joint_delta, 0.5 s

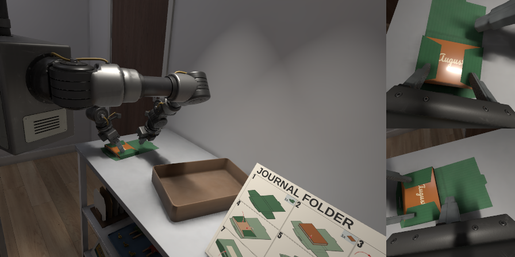R joints 92 32 -125 99 -21 -1 -95, 566 -122 51, 21 53 -82, 93 -37 0, 0. L joints 82 -3 -109 103 -69 -40 -8, 476 -43 32, 45 -17 -88, -37 -93 0, 88. Torso joints 738. Base. Camera -329 -741 561, 87 34 -35, 41 -90 14

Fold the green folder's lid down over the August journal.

R462438503228504694430500 L496501498494507502491499 B500500500
